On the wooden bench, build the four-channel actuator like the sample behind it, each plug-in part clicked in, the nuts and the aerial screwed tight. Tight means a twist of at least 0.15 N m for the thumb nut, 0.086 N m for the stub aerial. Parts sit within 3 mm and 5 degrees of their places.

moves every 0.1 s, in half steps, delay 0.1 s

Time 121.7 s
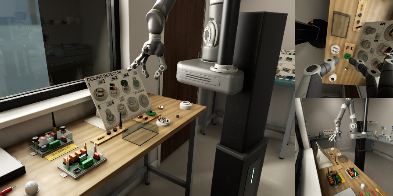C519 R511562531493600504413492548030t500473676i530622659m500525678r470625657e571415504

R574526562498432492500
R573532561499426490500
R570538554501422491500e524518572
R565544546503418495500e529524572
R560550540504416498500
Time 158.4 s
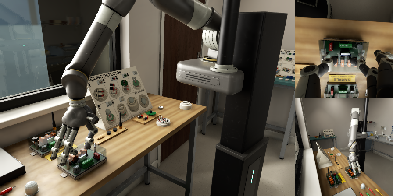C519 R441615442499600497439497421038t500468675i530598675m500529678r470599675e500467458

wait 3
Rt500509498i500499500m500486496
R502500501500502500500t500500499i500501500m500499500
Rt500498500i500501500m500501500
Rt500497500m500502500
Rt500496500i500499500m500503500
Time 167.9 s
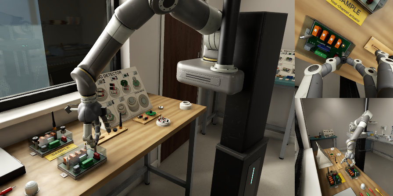C519 R451614455504600504524495597016t500478675i530600675m500517678r470594676e515477427

R498502503502590501500
R498502503500590500500t500514495m500478491
R498502503500592500500t500505499m500492498e509532479
R498502503500586500500t500499500m500501500
R499502502500552500500t500498500m500502500
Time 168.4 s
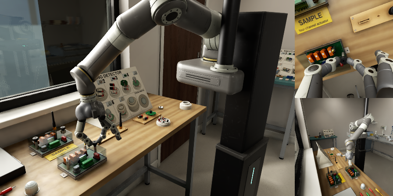C519 R451614455506600500589495545018t500478675i530600675m500519678r470594676e517485421

R501502503500512500500t500496500m500502500
R501502503500462507500t500495500m500503500
R502502501499420512500t500494500i500512493m500506499r500514493e504466508
R503500499499404509500i500518488r500520489
R500500500499402504500t500499501i500517488m500503500r500517490
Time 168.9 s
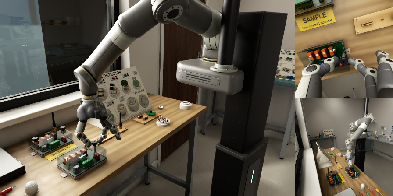C519 R451615455502600500581499558027t500473675i530602674m500523678r470597675e518483421

R498500499500402500500t500501500i500510492r500515490
R502498501501402498500r500511492e483472532
R502498501500402500500r500509493
R500500500500402500500i500506495r500506495
R500500500498402499500i500506495
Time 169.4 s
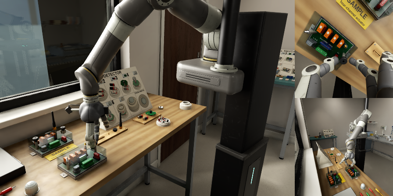C519 R451615455500600500491500600031t500472676i530615665m500526678r470621660e514474430

R500500500498402499500e483476539
R502498501500402500500i500505496r500501499
R502500501500402500500i500505496
R500498500500404500500i500505496
R499500502500404500500t500503500i500505495m500496500
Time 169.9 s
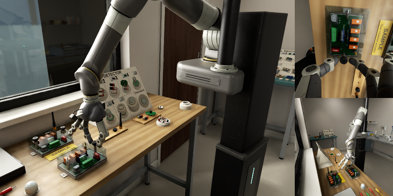C519 R451615455500600500414500551031t500472676i530621661m500526678r470624657e509467441

R500500500498402499500t500504500m500495500
R502500501498410499500m500495500
R502498501500446500500t500504500m500495500
R500498500500482500500t500504500m500495500
Rm500498500
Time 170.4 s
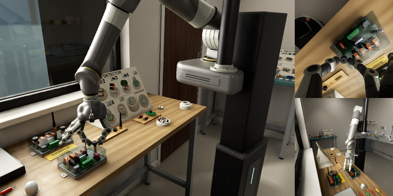C519 R451615455500600500402500482022t500476676i530625657m500521678r470624657e505463452

Rt500502499i500500501m500494498
R502500501500508500500t500509496i500496504m500484493r500495505e504504486
R502500501500542500500t500516494i500493506m500474488r500493506e509508472
R501500498500580500500t500518493i500493506m500471487r500493506
R501500498500596500500i500492506r500492506
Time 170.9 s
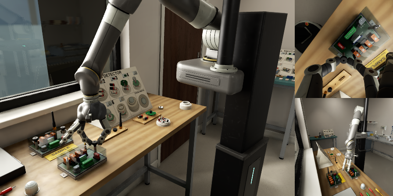C519 R451615455500600500400500504017t500478675i530620661m500518677r470620661e506464450

R501498498500598500500i500492506r500492506
R499498497500600500500i500492506r500492506
R499500497500600500500i500492505r500492505
R498498499502600501500i500492505r500492505e522526450
R497498498502598501500i500492505r500492505
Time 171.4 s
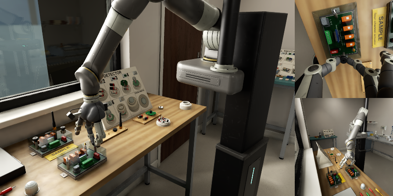C519 R451615455500600500444500583017t500478675i530609669m500518677r470608670e510468439

R497500498500598500500i500492505r500492504
R496498499500598500500i500492504
R496498499502598501500e522534457
R496500499502600501500r500495502
R496498502501600503500i500496501
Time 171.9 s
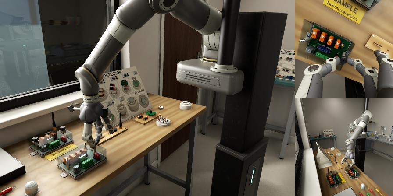C519 R452615455501600500534499594017t500478675i530598675m500518678r470599674e515476427

R496498502499598502500t500513495i500498501m500479491r500497501
R495498504500598500500t500504499i500501500m500493498r500501499e517538468
R495498504502592501500t500499500m500501500r500503499
R497500505502558501500t500498500m500502500
R499500504500514500500t500496500m500502500
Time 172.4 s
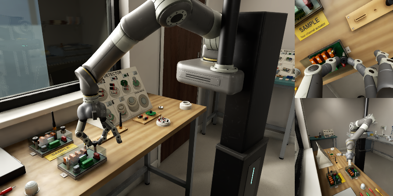C519 R451615454500600500594500534020t500477675i530598675m500520678r470598675e520485418

R499500504500462500500t500496500m500503500e483464529
R499500502500420500500
R500498500500404500500i500505497m500504499r500505497
R501498498500400500500i500515491r500515491
R501500498500402500500i500519488m500502500r500516490
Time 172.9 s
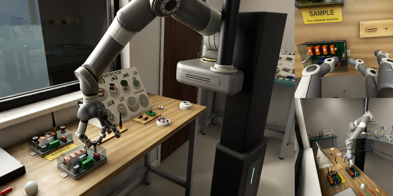C519 R451615455500600500569500572027t500473675i530599675m500524678r470599674e517478424

R501500503500402500500i500518488r500516489
R501498503498402499500t500499500i500513490r500513490e482472538
R500498500498402499500i500508493r500510492
R501500498500402500500i500505496
R500500500500402500500
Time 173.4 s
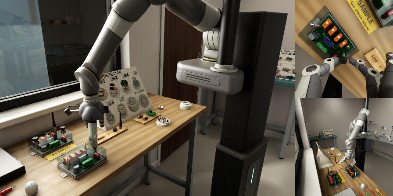C519 R451615455500600500472500596030t500472675i530622659m500526678r470622659e511470435

R502500501498404499500
R502498501498404499500r500501499
R502500501500402500500
R500500500500402500500t500503500m500496500
R500500500500404500500t500504500i500500499m500495500e488490535
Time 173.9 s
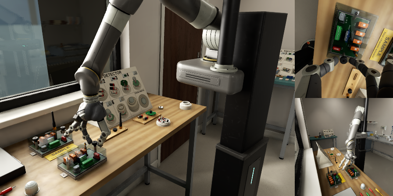C519 R451615455500600500410500543031t500472675i530624657m500526678r470624657e507464448

R500498500500410500500m500495500
R502500501500444500500t500504501m500495500
R502500501t500504501m500495500
Rt500504500m500498500
Rt500503499m500495498
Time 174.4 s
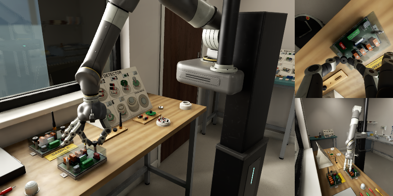C519 R451615455500600500402500481020t500477676i530619662m500520679r470624657e504462455

R500500500500508500500t500510496i500502498m500484493r500496504
R500500500500542500500t500516493i500498501m500473488r500493506
R500500500500580500500t500518492i500495504m500471486r500493506
R502500501500596500500t500518492i500494504r500492506
R500498500500598500500i500496503m500472487r500492506
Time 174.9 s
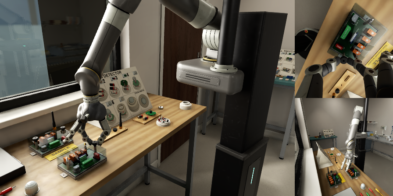C519 R451615455500600500403500523017t500478675i530613667m500518677r470618662e505463451

R500498500500598500500i500498501r500492506e518518452
R500498500500598500500r500492505
R500498500500598500500i500501499r500492505
R500498500500598500500r500492505
R499498502502596501500r500492505
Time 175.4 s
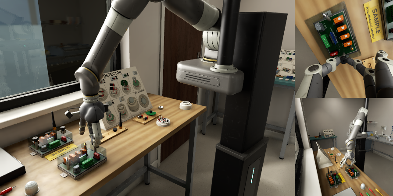C519 R451615455501600500461500592016t500478675i530604673m500518677r470606670e510468439

R497498501502598501500r500492504e520530453
R499498502500598500500
R499498502500598500500
R499498502500598500500i500504497r500496501
R499498502502598501500t500514495i500503498m500479491r500498501
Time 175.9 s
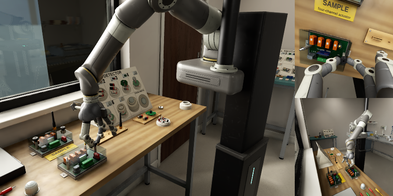C519 R451615455501600500544500590016t500478675i530604673m500518677r470597675e515475428

R498498503502598501500t500505499i500502499m500492498r500501500e520538463
R498498503502590501500t500499500i500501499m500501500
R498498503500556500500t500498500m500502500
R499500504500512500500t500496499m500502499
R501500503500460500500t500495499i500498502m500503499e483468529
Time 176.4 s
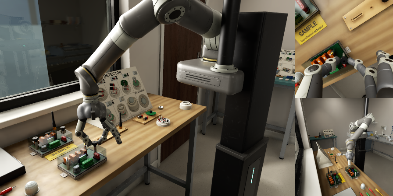C519 R451615455500600500595500530021t500477676i530603673m500521678r470598675e519484420

R502500501500420500500t500495500i500509494m500505499r500513492
R500500500500404500500t500497500i500516489m500504500r500517490
R503500499500400500500t500499501i500514490r500519487
R501498498500400500500i500512491m500501501r500515489
R500498500498402499500i500508493r500511492
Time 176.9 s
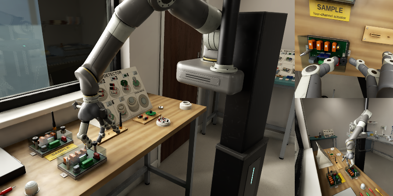C519 R451615455500600500554500584030t500472675i530616665m500525677r470613666e514474429

R501500503498404499500i500507494r500507494
R501500503500402500500r500504497
R500500500500402500500i500504496
R501498498500402500500i500503497
R502500501500404500500i500503497
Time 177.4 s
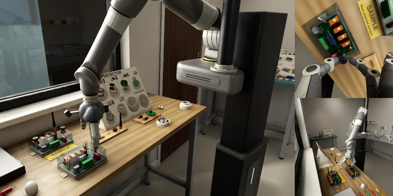C519 R451615455500600500455500589031t500472676i530622659m500526678r470625657e509467441

R502500501498404499500e486486539
R502500501498404499500i500504496
R500500500500402500500t500504500i500503497m500495500
R500498500500402500500t500505500
R500498500500410500500t500505500m500495500
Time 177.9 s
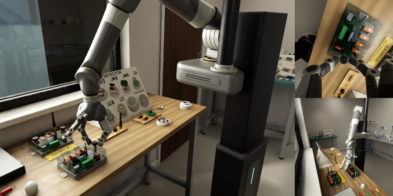C519 R451615455500600500401500516027t500473676i530622660m500524678r470625657e505463453

R501500503500444500500t500505500i500503497m500494500
Rt500501500m500495500
R500500500t500503499m500495498
Rt500510496i500501499m500485493r500497503
R501500498501508498500t500517493i500497502m500475488r500493506
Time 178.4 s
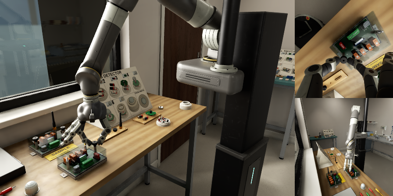C519 R451615455500600500402500482020t500477676i530621661m500520678r470625657e503461458

R503500499500542500500t500519492i500494505m500472487r500491508
R503498499500580500500i500493505r500492507
R501498498500596500500i500495504r500492506
R499498497500598500500i500496503r500492506
R498498499500600500500t500518493i500494504r500494504e518514452
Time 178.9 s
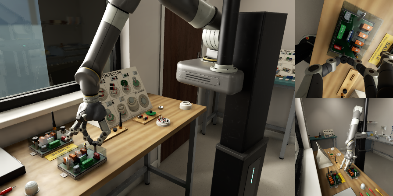C519 R451615455501600500408500540017t500478675i530611668m500518677r470613667e505463452

R498498499500600500500i500497502r500495503
R498498499502598501500
R498498499502598501500i500499501r500496502
R496498499501600503500r500495503
R496498499499600502500i500499500r500494503
